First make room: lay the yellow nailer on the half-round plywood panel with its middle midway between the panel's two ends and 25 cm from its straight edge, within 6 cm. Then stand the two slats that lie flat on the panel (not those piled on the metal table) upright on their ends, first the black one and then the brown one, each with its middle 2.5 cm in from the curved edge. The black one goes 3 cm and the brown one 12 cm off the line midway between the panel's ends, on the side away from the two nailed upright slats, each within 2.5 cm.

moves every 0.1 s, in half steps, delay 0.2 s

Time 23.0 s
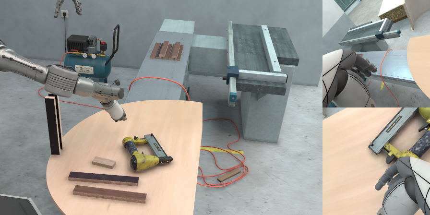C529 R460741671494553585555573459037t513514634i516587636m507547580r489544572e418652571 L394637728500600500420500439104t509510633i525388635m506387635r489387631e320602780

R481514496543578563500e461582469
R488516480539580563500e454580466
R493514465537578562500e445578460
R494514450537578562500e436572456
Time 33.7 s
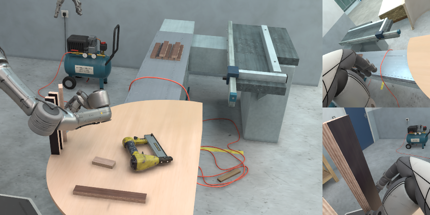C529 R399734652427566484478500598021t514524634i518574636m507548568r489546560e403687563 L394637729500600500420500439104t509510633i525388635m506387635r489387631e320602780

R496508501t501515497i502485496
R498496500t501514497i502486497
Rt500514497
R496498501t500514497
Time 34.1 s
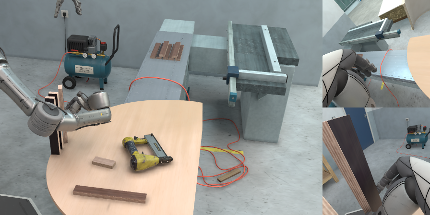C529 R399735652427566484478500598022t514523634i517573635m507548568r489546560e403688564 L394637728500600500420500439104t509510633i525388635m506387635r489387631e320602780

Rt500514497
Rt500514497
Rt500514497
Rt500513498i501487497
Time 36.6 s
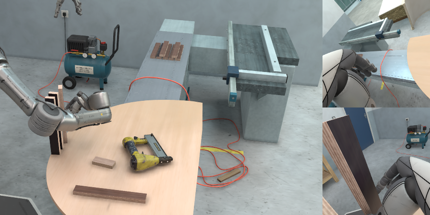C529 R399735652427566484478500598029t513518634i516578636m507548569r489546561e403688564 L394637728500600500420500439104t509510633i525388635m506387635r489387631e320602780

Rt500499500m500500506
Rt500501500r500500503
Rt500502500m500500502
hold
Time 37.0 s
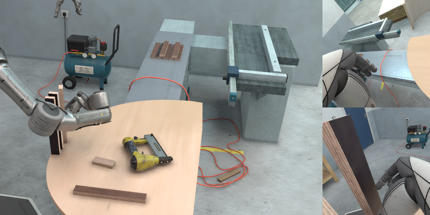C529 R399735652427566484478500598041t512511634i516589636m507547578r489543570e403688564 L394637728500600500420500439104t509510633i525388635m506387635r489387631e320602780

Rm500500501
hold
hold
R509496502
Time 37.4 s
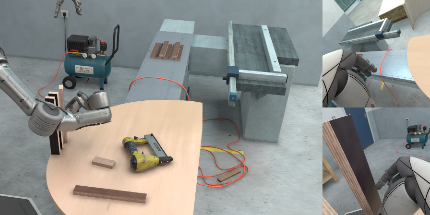C529 R399735652427566484478500598039t512513634i516589636m507547580r489543571e403688564 L394637728500600500420500439104t509510633i525388635m506387635r489387631e320602780

R526494505
R552488506502500498500
R571486498501500494500i500499500
R565492470500502482500
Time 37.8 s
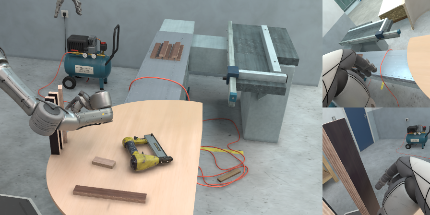C529 R402735652427566484478500598039t512513634i516589636m507547580r489543571e404687565 L394637728500600500420500439104t509510633i525388635m506387635r489387631e320602780

R549500441502504469500t500505500i500494500m500500498r500500499
R537506423501506463500t500501500i500499499m500499500r500500501
R532506418501506463500t500502500i500497499r501500500
R533508420503506463500t500499500i500502500m500500501r500500501
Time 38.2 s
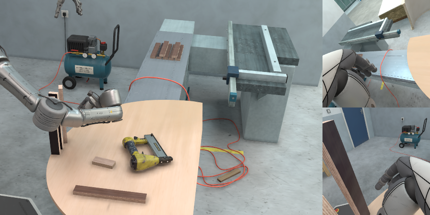C529 R415734649433572485480501598039t512513634i516588636m507547580r489543571e405682563 L394637729500600500420500439104t509510633i525388635m506387635r489387631e320602780

R533510424503506465500t500499500i500502500e462458442
R533510424501506465500e461460447
R532510424501506465500i500501500
R531510422501506463500
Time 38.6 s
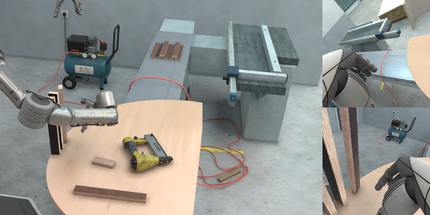C529 R425737629457590490486504599036t513515634i516587635m507547580r489543572e398670549 L394637728500600500420500439104t509510633i525388635m506387635r489387631e320603780

R529510423501506463500
R529510423501506463500
R531510420503506463500e447486462
R531512422503506465500
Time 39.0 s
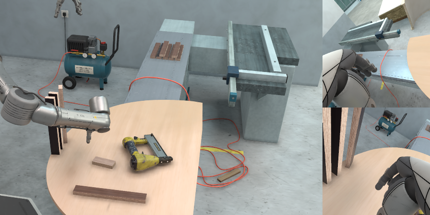C529 R434740613482598492492506599037t513514634i516588635m507547580r489543572e389660538 L394637728500600500420500439104t509510633i525388635m506387635r489387631e320603780

R531512422501508465500
R531512422501508463500
R532512424501506463500
R532514424501506463500
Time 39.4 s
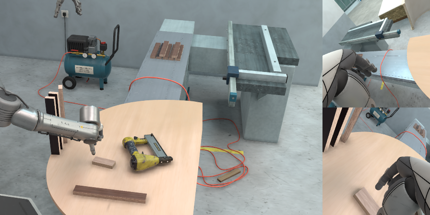C529 R442743596508600495499506600037t513514634i516588635m507547580r489543572e376658530 L394637728500600500420500439104t509510633i525388635m506387635r489387631e320603780

R532514424501506463500
R532514424501506463500
R532514424503508463500
R532518426503508465500
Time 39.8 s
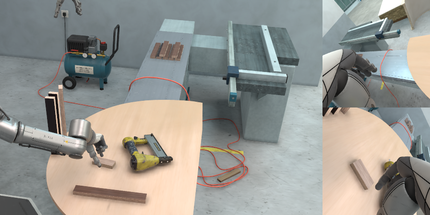C529 R451745579534594495504504600037t513514634i516588635m507547580r489543572e363666525 L394637728500600500420500439104t509510633i525388635m506387635r489387631e320603780

R529526433501506467500
R523538451501504473500
R516546466500504482500
R507538486500502490500
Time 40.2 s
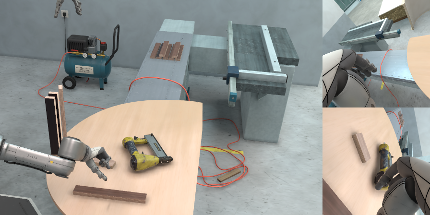C529 R459749562557582494510501600037t513514634i516588635m507547580r489543572e351682527 L394637728500600500420500439104t509510633i525388635m506387635r489387631e320603780

R500526500
R497512505
hold
hold
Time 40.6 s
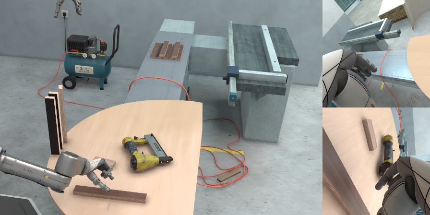C529 R462757557564577493511499599037t513514634i516588635m507547580r489543572e348693531 L394637728500600500420500439104t509510633i525388635m506387635r489387631e320603780

hold
R498510500i500498500
R498524498t501503500i500495500
R496540499500502498500i500495500e502536522
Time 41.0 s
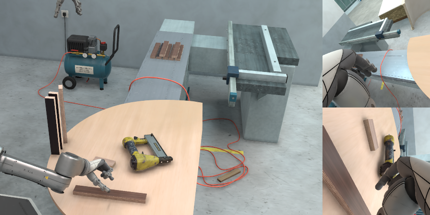C529 R462758558564577493511500599037t513514634i516588635m507547580r489543572e348693532 L394637728500600500420500439104t509510633i525388635m506387635r489387631e320603780

R496546501i500495500e503542526
R496538501t500502500i500495500e506532521
R498524500t500502500i500495500e507518515
R498510498t501503500i500495500e506508507
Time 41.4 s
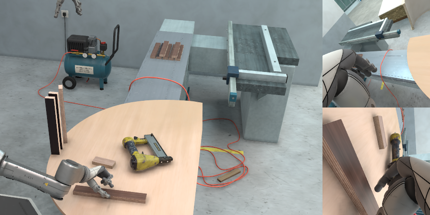C529 R462767557564576493512499599031t513517634i516582635m507547580r489543572e348700535 L394637728500600500420500439104t509510633i525388635m506387635r489387631e320603780

Rt501504500i500495500e505502503
R496496501t501504500i500495500
Rt501504500i499500500
Rt500501500i500499500
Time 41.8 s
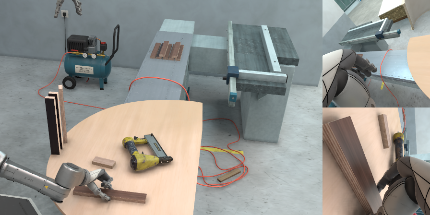C529 R462770557564576492512500599025t514521634i516576636m507547580r489543572e349702537 L394637728500600500420500439104t509510633i525388635m506387635r489387631e320603780

Rt501516497i502483496m500500498r500500498
Rt503532491i505467488m500500496r500500497
Rt504543483i507458479r500500497
Rt504543483i507459480m500500497r500500497
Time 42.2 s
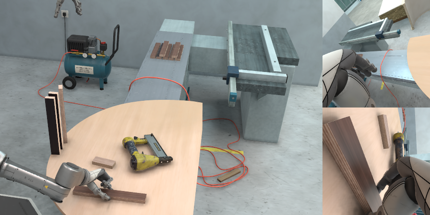C529 R462770557564576492512500599021t514523634i516574635m507547579r489543571e349702537 L394637728500600500420500439104t509510633i525388635m506387635r489387631e320603780

Rt505544482i508458480m500500497r500500497
R498496500t505543483m500500497r500500497
R498488500498500500500t505543483m500500497r500501497
R498476500498500502500t504543483m500500497r500501497
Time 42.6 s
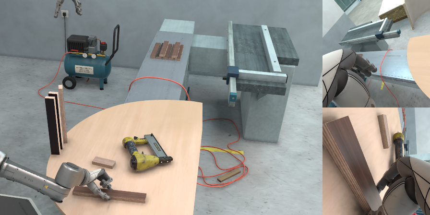C529 R462770557564576492512500599020t514525634i516574635m507547574r489543566e349702537 L394637728500600500420500439104t509510633i525388635m506387635r489387631e320603780

R496460501t504543482m500500497r500501497
R496448501t504543482i508457479m500500497r500501497
R498444500t504543482m500501497
R496452501t504542482r500501498
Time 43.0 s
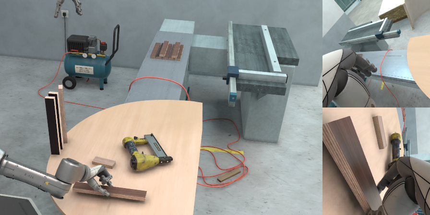C529 R462764557563577492512501599020t514524634i516574635m507547570r489545563e349698534 L394637728500600500420500439104t509510633i525388635m506387635r489387631e320603780

R498464500t504542483m500501499r500502499
R498478500t504542483
R498488500t504542483
Rt504542483
